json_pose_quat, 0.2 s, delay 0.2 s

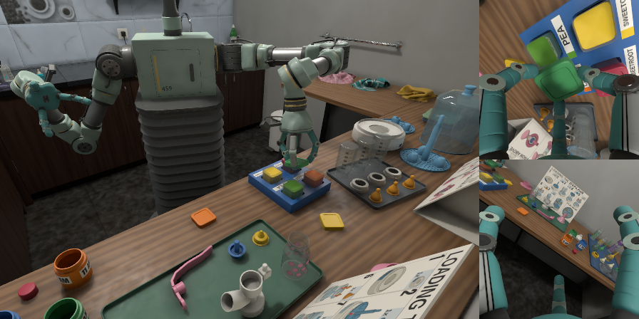R 261 -348 245, 80 59 -7, 60 -80 6, 142, tips 0 -82 147, 71 41 147, -71 41 147. L 491 309 115, 23 6 -97, -87 -45 -23, 57, tips 0 35 146, 33 -19 146, -32 -18 146. Base. Camera 1102 -11 528, -83 20 -52, 23 97 1
{"right": {"position": [0.261, -0.348, 0.245], "rotation": [0.194, -0.687, -0.251, -0.653], "gripper": 0.142, "thumb": [0.000, -0.082, 0.147], "index": [0.071, 0.041, 0.147], "middle": [-0.071, 0.041, 0.147]}, "left": {"position": [0.491, 0.309, 0.115], "rotation": [0.083, -0.846, 0.520, -0.082], "gripper": 0.057, "thumb": [0.000, 0.035, 0.146], "index": [0.033, -0.019, 0.146], "middle": [-0.032, -0.018, 0.146]}, "base": [0.000, 0.000, 0.000]}

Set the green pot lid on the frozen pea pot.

{"right": {"position": [0.261, -0.349, 0.245], "rotation": [0.194, -0.687, -0.251, -0.654]}, "left": {"position": [0.537, 0.288, 0.089], "rotation": [0.000, -0.842, 0.539, 0.004], "gripper": 0.043, "thumb": [0.000, 0.020, 0.141], "index": [0.011, -0.008, 0.139], "middle": [-0.010, -0.008, 0.139]}}
